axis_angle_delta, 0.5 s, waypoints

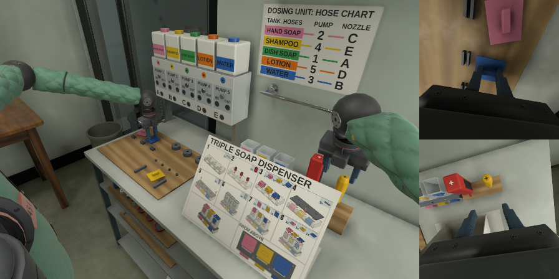R 766 -369 259, 33 1 -94, 1 -100 -1, 57. L 742 495 34, 0 0 -100, 100 -1 0, 29. Base. Camera 163 -458 669, 62 58 -52, 68 -73 0

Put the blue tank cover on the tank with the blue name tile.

right position: 0.0 0.0 0.0; rotation: 0.37 -0.08 0.93 0.5
left position: 0.0 -1.4 8.0; rotation: 0.42 -0.83 -0.37 0.3; gripper: 1.9
base: 0.0 -0.1 0.0
